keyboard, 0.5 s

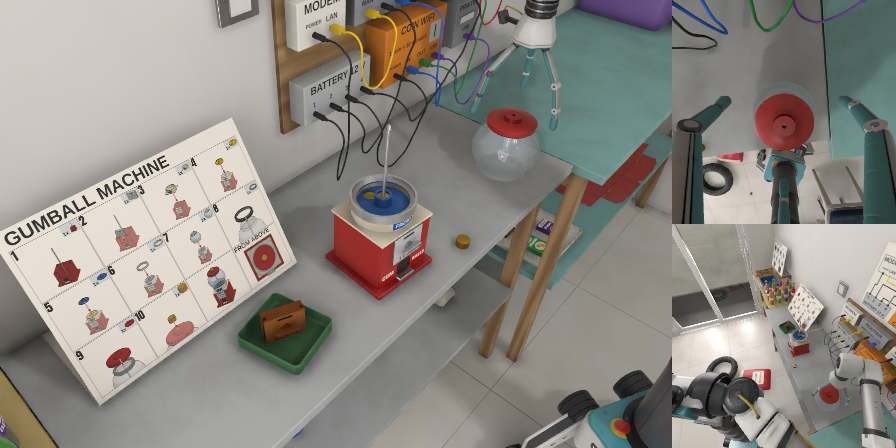R 392 637 1073, 0 100 0, 99 0 13, 175, tips 0 -95 200, 83 48 199, -83 48 199. Base. Camera 802, 0 68 74, 100 0 0

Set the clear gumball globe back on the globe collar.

> f34 x13 thumb 0 5 1 index -7 -4 1 middle 6 -3 1
